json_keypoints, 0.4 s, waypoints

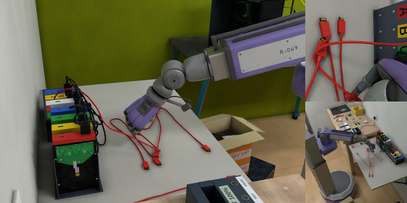R 503 -371 45, -18 -58 -80, 94 14 -32, 0, tips 15 42 121, 16 62 122, 7 33 72, -8 29 66, -17 31 59. Base. Camera 1020 437 604, -52 -74 -43, -82 57 2
{"arm": {"points": [524.7, -302.2, 140.6, 493.5, -372.6, 48.1, 512.2, -369.7, 41.7], "thumb": [15.2, 41.8, 121.4], "index": [15.8, 61.5, 122.1], "middle": [6.8, 33.2, 72.5], "ring": [-7.6, 29.1, 66.0], "little": [-17.0, 30.6, 58.5]}, "base": [0.0, 0.0, 0.000]}

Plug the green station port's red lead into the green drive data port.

{"arm": {"points": [537.2, -336.8, 119.8, 460.5, -379.0, 37.1, 476.9, -383.7, 26.7], "thumb": [15.5, 49.9, 118.5], "index": [17.0, 52.2, 120.1], "middle": [6.8, 33.0, 70.8], "ring": [-8.6, 29.1, 63.5], "little": [-17.0, 30.7, 58.5]}, "base": [0.0, 0.1, 0.000]}
